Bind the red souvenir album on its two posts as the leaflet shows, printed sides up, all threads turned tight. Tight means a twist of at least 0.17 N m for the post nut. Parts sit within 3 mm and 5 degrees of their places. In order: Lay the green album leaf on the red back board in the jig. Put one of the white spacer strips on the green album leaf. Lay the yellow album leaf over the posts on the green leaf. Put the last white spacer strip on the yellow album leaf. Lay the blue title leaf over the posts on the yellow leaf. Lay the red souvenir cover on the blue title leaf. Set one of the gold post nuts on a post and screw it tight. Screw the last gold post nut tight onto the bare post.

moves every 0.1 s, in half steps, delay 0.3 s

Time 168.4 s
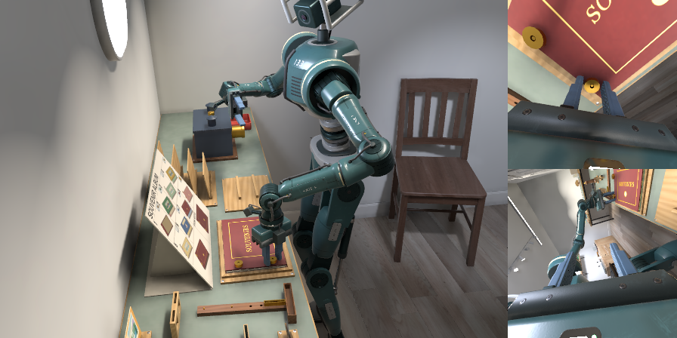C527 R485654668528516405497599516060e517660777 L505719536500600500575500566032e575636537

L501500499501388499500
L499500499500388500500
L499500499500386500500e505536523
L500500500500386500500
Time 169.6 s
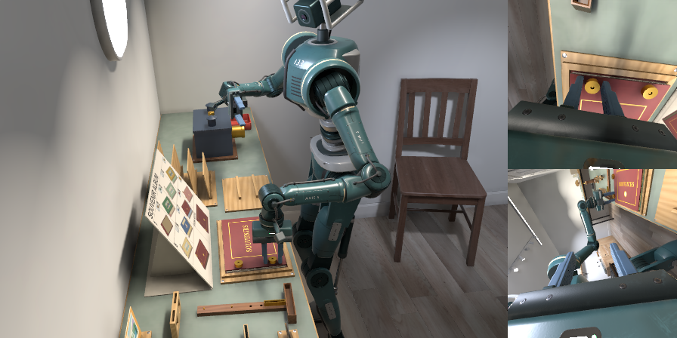C527 R485654668528516405497599516060e517660777 L505719536500600501400500490032e578663554

L500500500500388500500e477542545
L500500500501394499500
L501500499500432497500
L500500500499476499500
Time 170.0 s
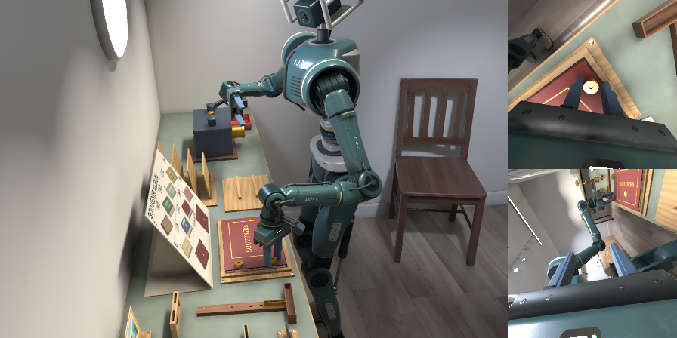C527 R485654668528516405497599516060e517660777 L505719536499600500440500420032e575673564

hold
hold
L500502500500516500468
L500500500500536500500
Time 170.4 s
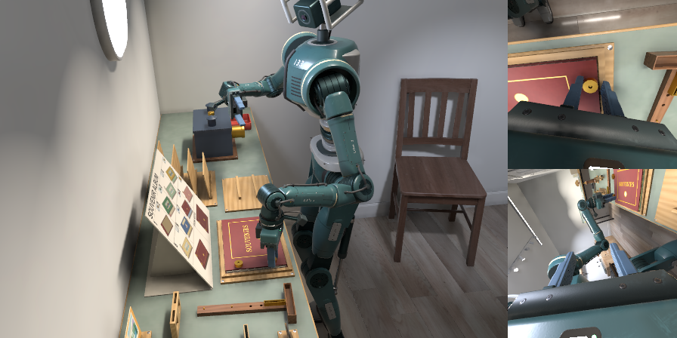C527 R485654668528516405497599516060e517660777 L505719536500600500477500403032e571679570

L500500497500568500500
L500500497499598501500e526458452
L500500497499612501500
L499500499500614500500
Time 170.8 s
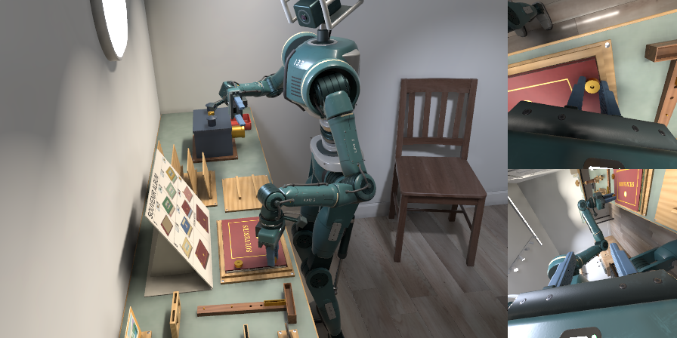C527 R485654668528516405497599516060e517660777 L505719536500600500459500409024e572678568

L500500500500614500500
L500500500500614500500
L500500500499614501500
L501500501499614501500
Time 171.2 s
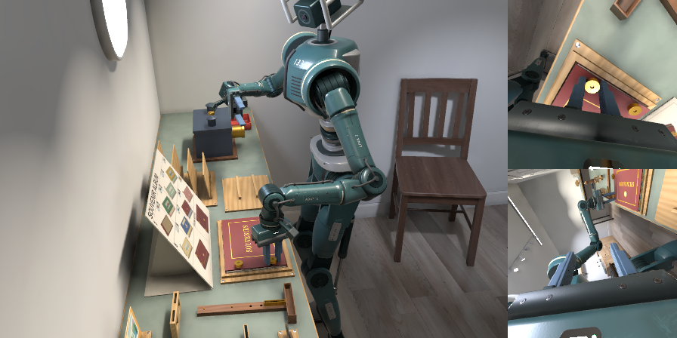C527 R485654668528516405497599516060e517660777 L505719536500600500406500466024e577669559

L501500501500614500500e504446460
L501500501500614500500
L501500501500612500500
L501500501500612500500
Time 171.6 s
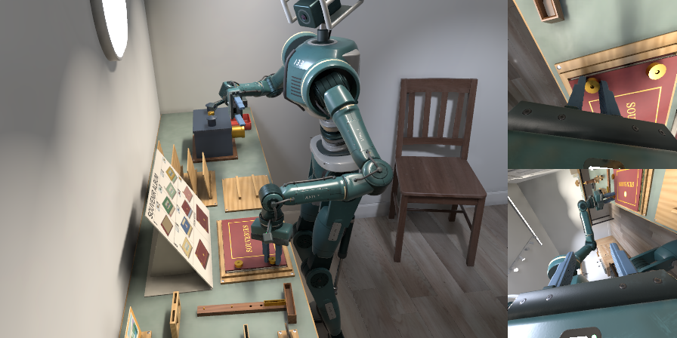C527 R485654668528516405497599516060e517660777 L505719536500600500412500548024e579659550

L501500501500612500500
L501500501499614501500
L501500501499614501500
L500500500500612500500
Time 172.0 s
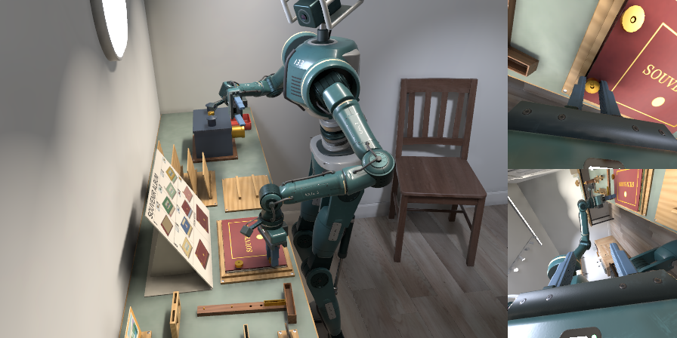C527 R485654668528516405497599516060e517660777 L505719536500600501476499597024e578648543

L500500500500612500500
L500500500499614501500
L500500500499614501500
L500500500499612501500
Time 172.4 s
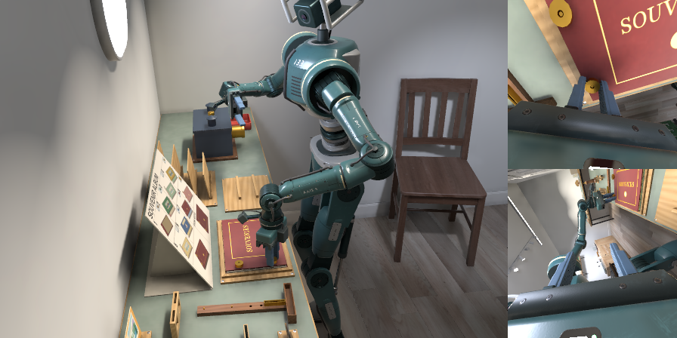C527 R485654668528516405497599516060e517660777 L505719536500600501556500583024e576640539

L500500500499612501500
L497500500499614501500
L497500500500614500500
L497500500501612501500e486472491
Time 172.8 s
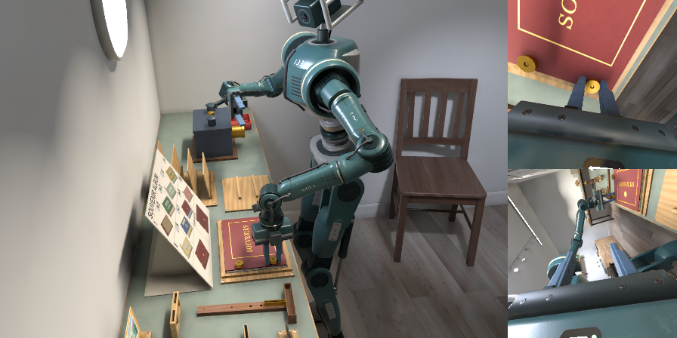C527 R485654668528516405497599516060e517660777 L505719536500600500599500514024e574633535

L500500500501612501500
L499500501500614503500
L499500501500614503500
L499500501500606503500e500500500
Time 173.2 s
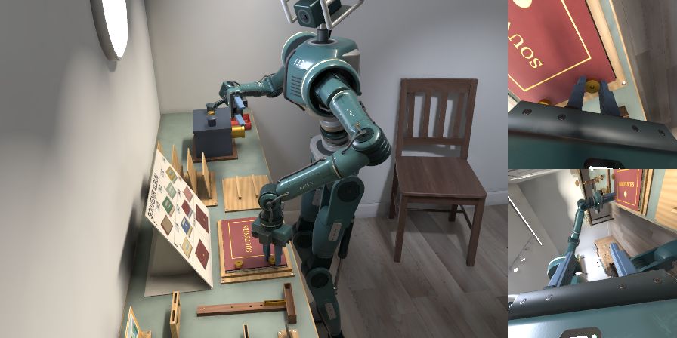C527 R485654668528516405497599516060e517660777 L505719536501600500577500436024e570627533

L499500501500566500500e504506501
L499500501500524500500
hold
hold
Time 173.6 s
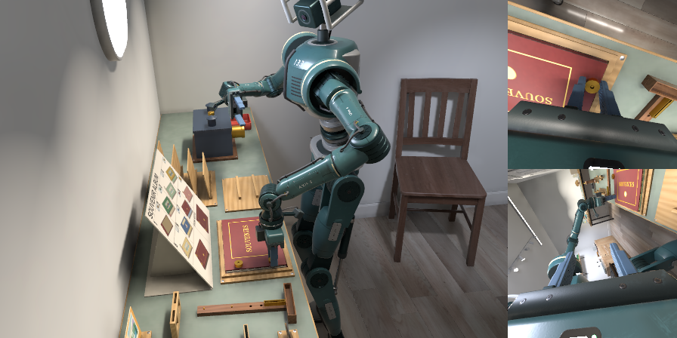C527 R485654668528516405497599516060e517660777 L505719536500600500510500401024e569624533

L499500501500484500510
L499500501500464500508
L500500500500432500500
L501500499500404500500
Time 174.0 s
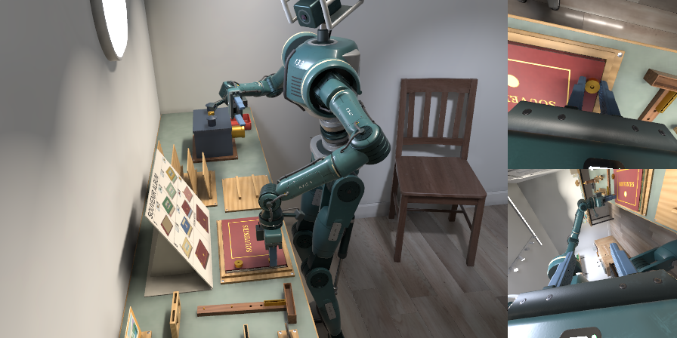C527 R485654668528516405497599516060e517660777 L505719536500600500506499400024e570625533

L501500499500392500500
L500500500500390500500
L500500500500390500500
L500500500500388500500
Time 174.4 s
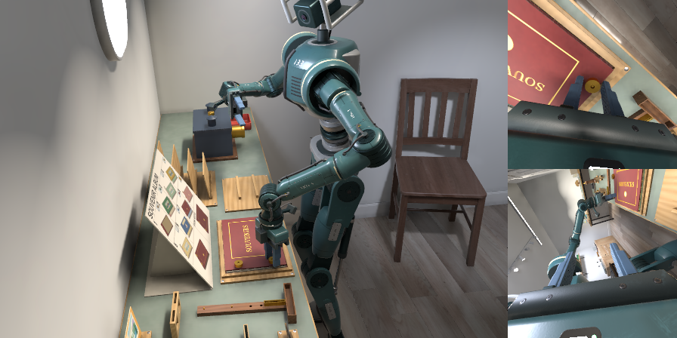C527 R485654668528516405497599516060e517660777 L505719536500600500558500419032e571628534

L499500499501390499500
L499500499501390499500
L501500499499390499500
L500500500499390499500
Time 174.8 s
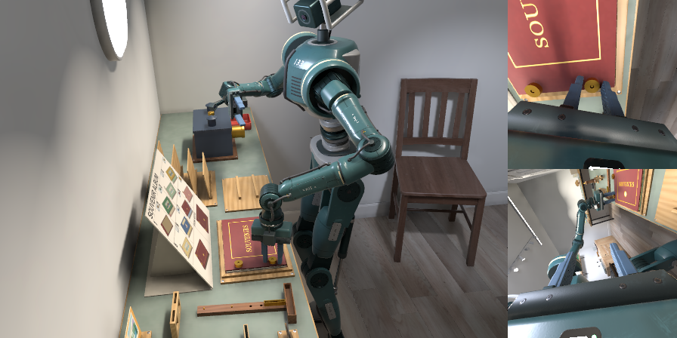C527 R485654668528516405497599516060e517660777 L505719536500600500599500487032e575634536

L500500500500390500500
L501500499501388499500
L500500500501388499500
L499500499500390500500
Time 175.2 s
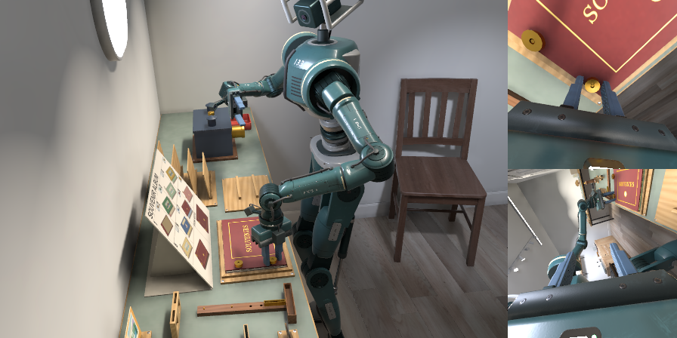C527 R485654668528516405497599516060e517660777 L505719536500600500578500563032e577642539

L500500500500390500500
L500500500500390500500
L500500500500390500500
L501500499501390499500
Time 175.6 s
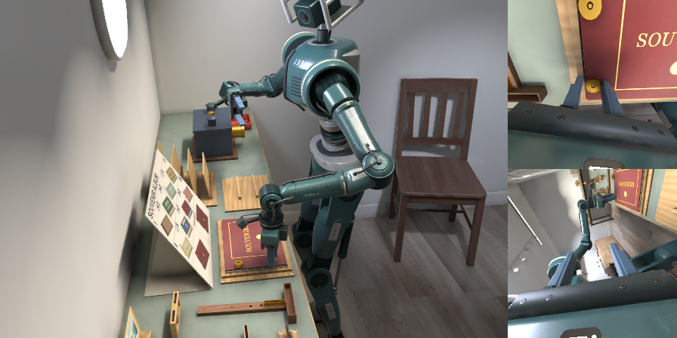C527 R485654668528516405497599516060e517660777 L505719536500600500507500600032e579651544

L501500499501390499500
L500500500500390500500
L500500500500390500500
L500500500500396500500
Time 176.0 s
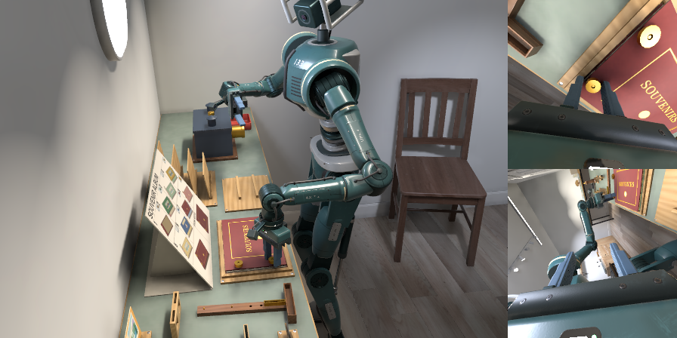C527 R485654668528516405497599516060e517660777 L505719536500600501432499574032e579660551

L500500500500434500500
hold
hold
hold
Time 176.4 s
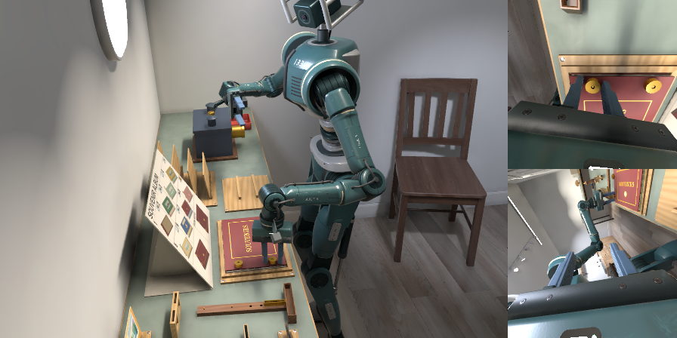C527 R485654668528516405497599516060e517660777 L505719536499600500400499506032e577670560

L500500500499516499468
L500500500500536500500
L500500500500566500500
L500502500500592500500e512456458
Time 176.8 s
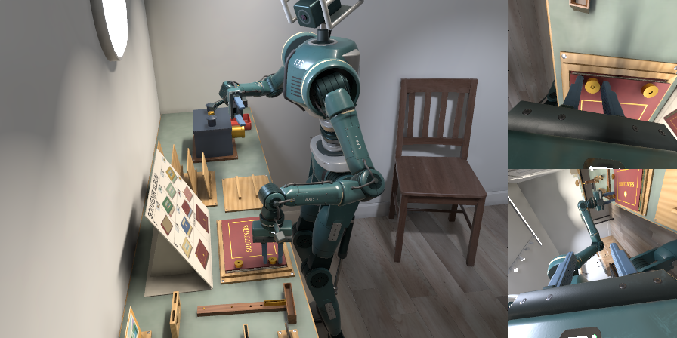C527 R485654668528516405497599516060e517660777 L505719536499600500400499504031e576671561

L501502501500604500500
L501502501500606500500
L501502501499606499500
L503502500499606499500
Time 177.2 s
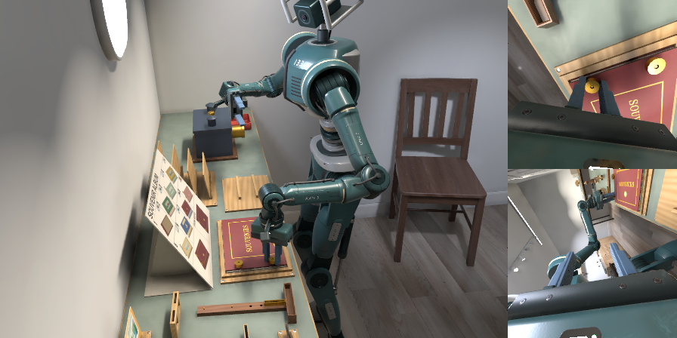C527 R485654668528516405497599516060e517660777 L505719536499600500416499555024e578665555

L503502500500606500500
L503502500500608500500
L501502499499608499500
L501502499499606499500
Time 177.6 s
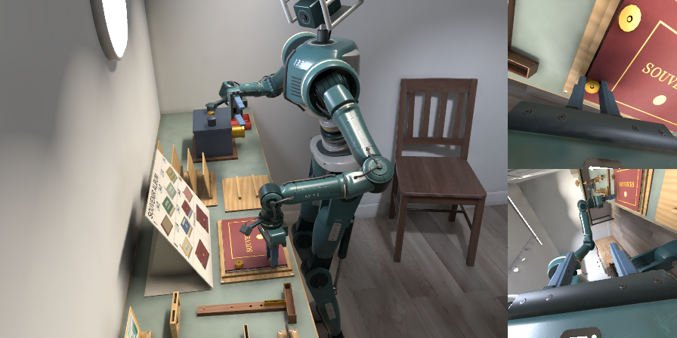C527 R485654668528516405497599516060e517660777 L505719536500600500479500598024e579655548

L501502499500606500500
L501502499500606500500
L500502497499608501500
L500502497499608501500
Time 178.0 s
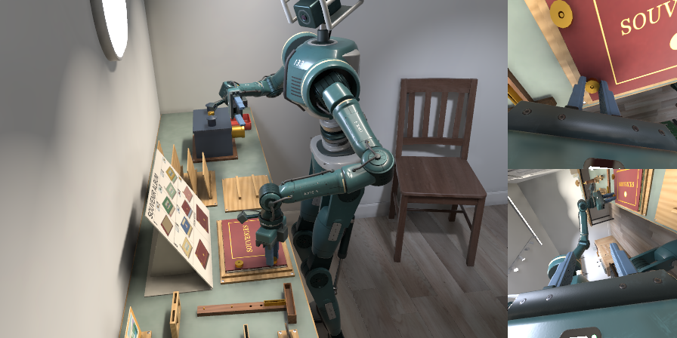C527 R485654668528516405497599516060e517660777 L505719536500600500554500584024e578646542

L500502497499606501500
L500502497499606501500
L499502499499608501500
L499502499500608500500
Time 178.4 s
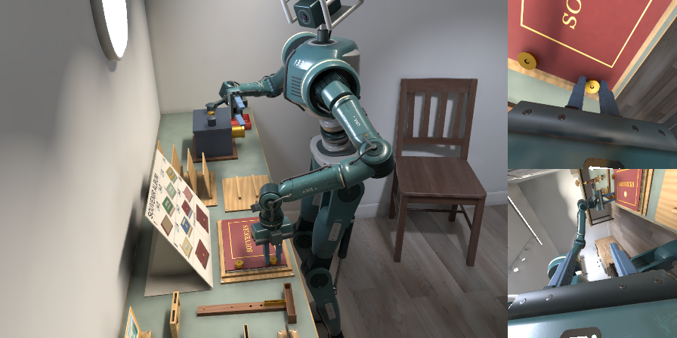C527 R485654668528516405497599516060e517660777 L505719536500600500598500520024e576638538

L497502500500608500500
L497500500500602503500
L499500501501564501500
L500500500500526500500
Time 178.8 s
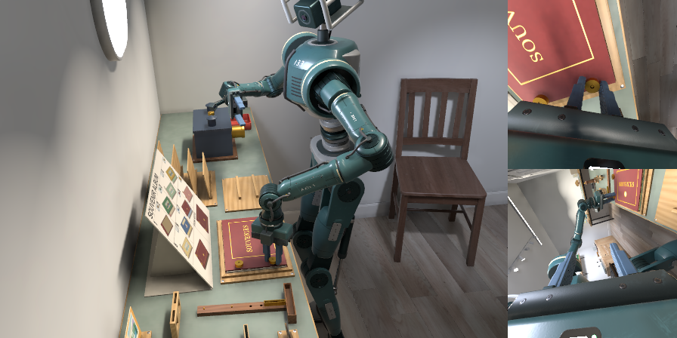C527 R485654668528516405497599516060e517660777 L505719536500600500584499445025e573632535

hold
hold
L499500501500516500500
L499500501500530500500
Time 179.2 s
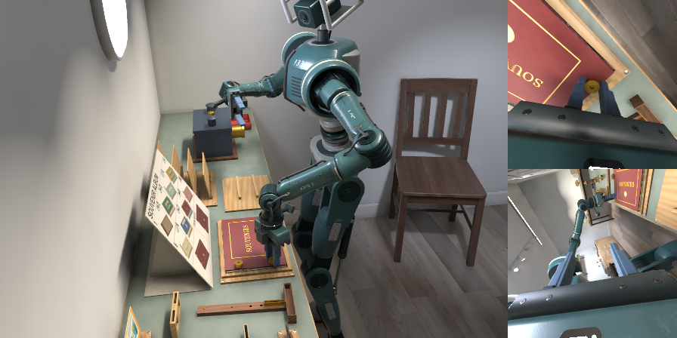C527 R485654668528516405497599516060e517660777 L505719536500600500557500418024e572629534

L499500501500524500500
hold
hold
L499500501501518501500
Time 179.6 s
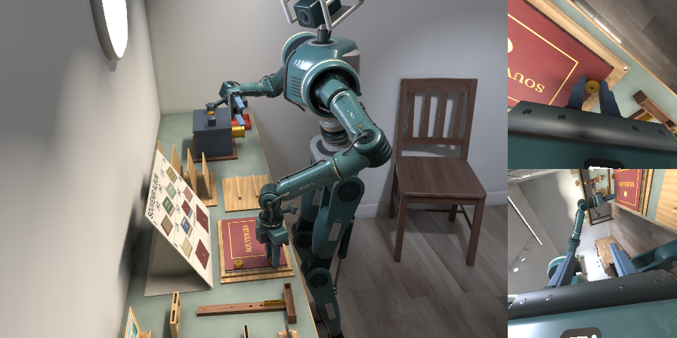C527 R485654668528516405497599516060e517660777 L505719536500600500546499411024e571628534

L499500501501532501500e494488497
L499500501501524501500
hold
hold
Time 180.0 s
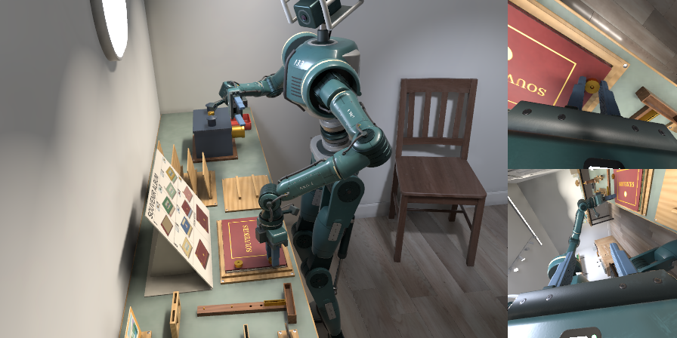C527 R485654668528516405497599516060e517660777 L505719536500600500537500407024e571627534

hold
L499500501500508500500
L499500501500514500500
L499500501500512500500
hold
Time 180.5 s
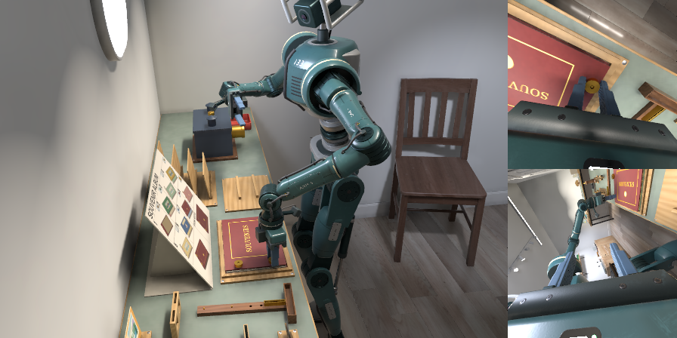C527 R485654668528516405497599516060e517660777 L505719536500600500530500405024e570626533

hold
L499500501500502500516
hold
hold
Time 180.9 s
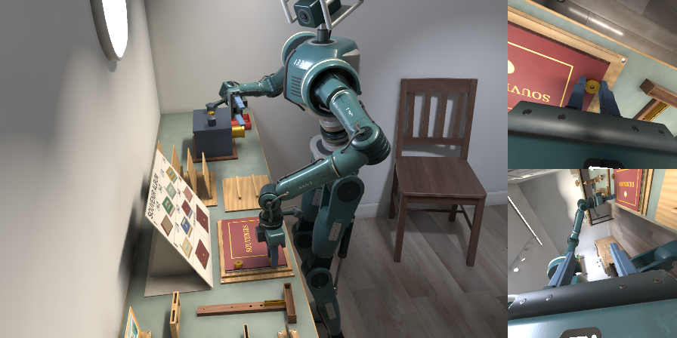C527 R485654668528516405497599516060e517660777 L505719536500600500524500403024e570626533

hold
L500498500
L500494500
L500486500
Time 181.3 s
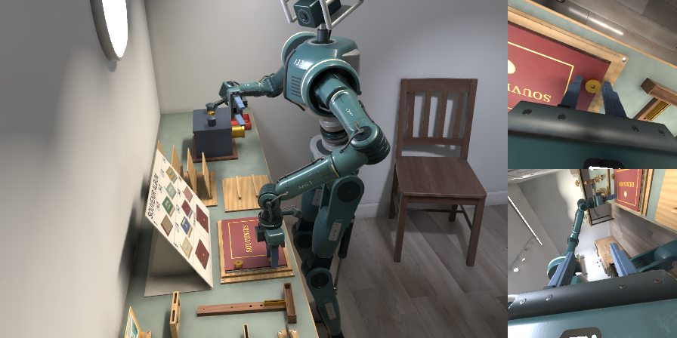C527 R485654668528516405497599516060e517660777 L505719536500600500523500403040e569625533

L496472499500498500500
L493458498500494500500
L484442498500490500500
L477432497500488500500
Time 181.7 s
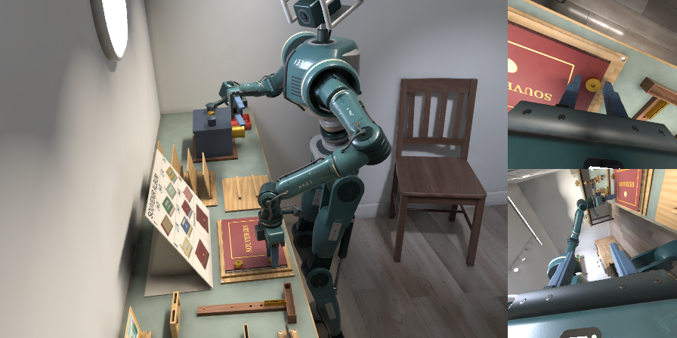C527 R485654668528516405497599516060e517660777 L505717536500600500523500403040e571626533

L475436500500488500500
L476446498500488500500
L482460498500490500500
L489476500500494500500
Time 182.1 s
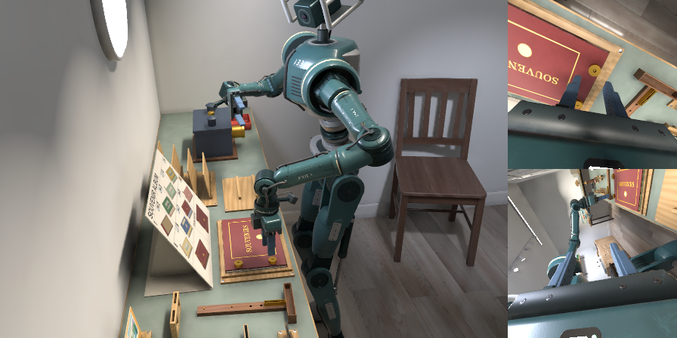C527 R485654668528516405497599516060e517660777 L502706535500600500530500404040e573627534

L494490500
hold
L500500500
hold
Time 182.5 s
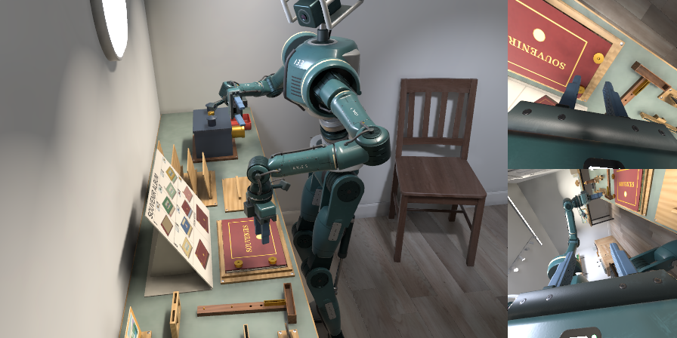C527 R485654668528516405497599516060e517660777 L498697535500600500536500407040e572627534

hold
hold
hold
hold
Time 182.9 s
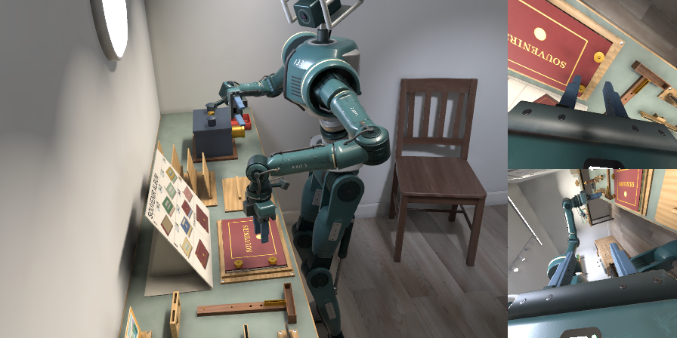C527 R485654668528516405497599516060e517660777 L498696535500600500536500407040e571626534

hold
hold
hold
hold
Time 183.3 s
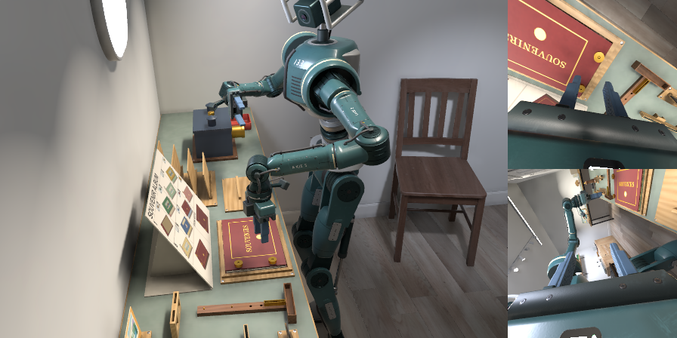C527 R485654668528516405497599516060e517660777 L498696535500600500536500407040e571626534

done
